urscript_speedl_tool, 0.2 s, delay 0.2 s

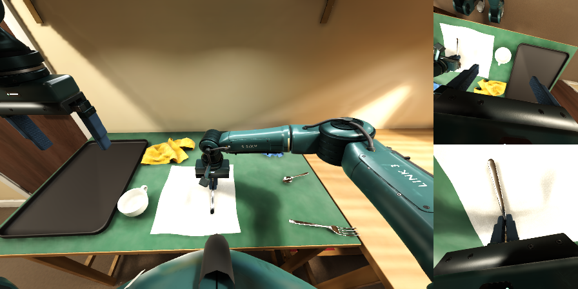R -14 481 332, 0 100 -1, -100 0 1, 6. L -282 185 227, 0 100 0, -100 0 0, 110. Base. Head 0 40. Camera 1311, 0 64 77, 100 0 0

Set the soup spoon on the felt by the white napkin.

speedl(in_tool([0.000, 0.004, 0.015, 0.00, 0.00, 0.00]), a=5) # right
rq_move(255) # right
speedl(in_tool([0.000, 0.000, 0.000, 0.00, 0.00, 0.00]), a=5) # left
rq_move(0) # left
set_base([0.000, 0.000, 0.00])
set_head([0.00, 0.00])
